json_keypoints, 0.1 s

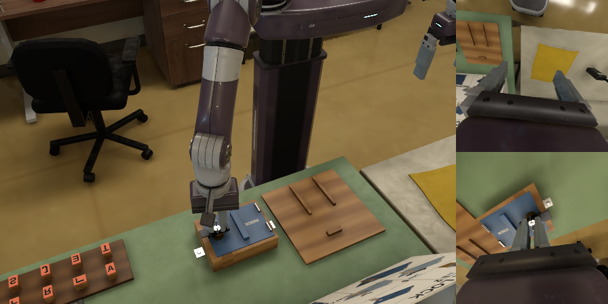R 485 -456 86, 1 1 -100, -21 -98 -1, 14. L 410 85 324, 0 0 -100, 0 100 0, 94. Base. Camera 1000 -579 818, -69 20 -70, 30 95 -2
{"right": {"points": [484.1, -457.1, 205.8, 489.0, -439.8, 86.0, 481.9, -472.6, 85.7]}, "left": {"points": [410.7, 84.6, 444.1, 410.5, 141.8, 324.2, 410.5, 27.8, 323.9]}, "base": [0.0, 0.0, 0.000]}

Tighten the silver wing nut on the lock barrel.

{"right": {"points": [484.5, -456.9, 205.9, 495.1, -427.9, 86.2, 476.5, -484.3, 85.6]}, "left": {"points": [410.7, 84.5, 444.0, 410.6, 141.7, 324.1, 410.6, 27.7, 323.9]}, "base": [0.2, -0.1, 0.000]}
